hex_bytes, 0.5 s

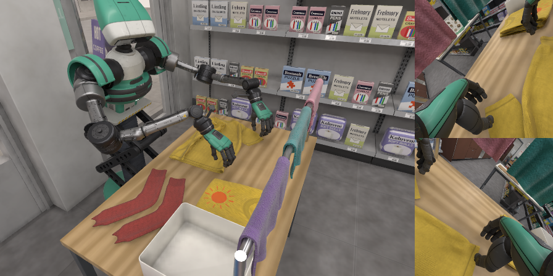R 50 607 775, 1 100 0, 89 -1 -47, 40, tips 15 19 124, 21 74 126, 4 75 125, -12 75 122, -27 77 109. L 230 609 986, -1 100 1, -49 -1 87, 40, tips 15 -19 124, 21 -74 125, 4 -74 125, -13 -75 121, -27 -76 109. Base. Camera 666, -1 55 84, 100 2 0

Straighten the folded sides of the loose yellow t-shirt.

81180F9C380080080094B8008008008008008008008008008008008008008008007D97DC9A481780183C949800800800800800800800800800800800800800800800800800800
